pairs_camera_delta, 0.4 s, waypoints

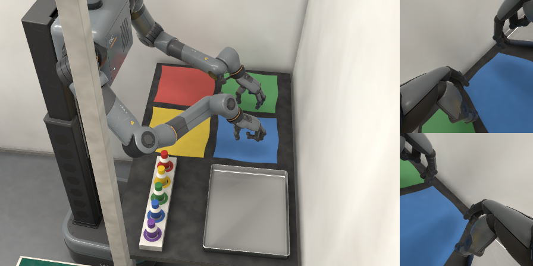R 183 14 1871, -2 67 74, 100 -3 6, 59, tips 17 9 123, 27 85 124, 6 85 124, -13 40 67. L 199 -123 2000, -2 68 73, -96 -21 16, 60, tips 17 -9 124, 27 -85 125, 6 -85 125, -13 -40 67. Base. Camera 1492, 2 -68 -74

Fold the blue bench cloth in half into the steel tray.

R: position x=-1 y=+26 z=+28 grip=-1 thumb thumb_x=+0 thumb_y=+0 thumb_z=+0 index index_x=+0 index_y=-1 index_z=+0 middle middle_x=+0 middle_y=-1 middle_z=+0 ring ring_x=+0 ring_y=+0 ring_z=+0 | L: position x=-1 y=+26 z=+28 rotation rx=+0.0 ry=+0.0 rz=+0.0 grip=+1 thumb thumb_x=+0 thumb_y=+0 thumb_z=+0 index index_x=+0 index_y=+0 index_z=+0 middle middle_x=+0 middle_y=+0 middle_z=+0 ring ring_x=+0 ring_y=+0 ring_z=-1
